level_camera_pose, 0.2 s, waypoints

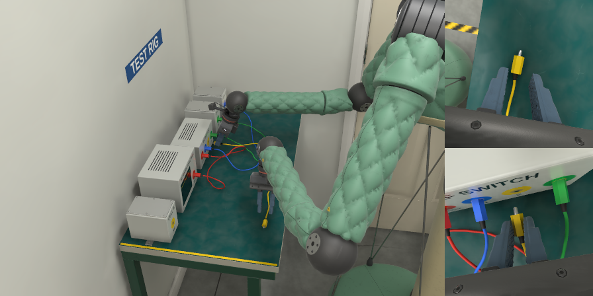R -69 1039 1534, -39 92 9, 22 0 98, 14. L 91 1045 1122, -10 92 -39, -97 0 25, 28. Base. Camera 1878, -3 57 82, 100 5 0
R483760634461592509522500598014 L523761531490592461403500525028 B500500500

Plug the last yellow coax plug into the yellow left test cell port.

R481759635461592509522500598000 L523764529
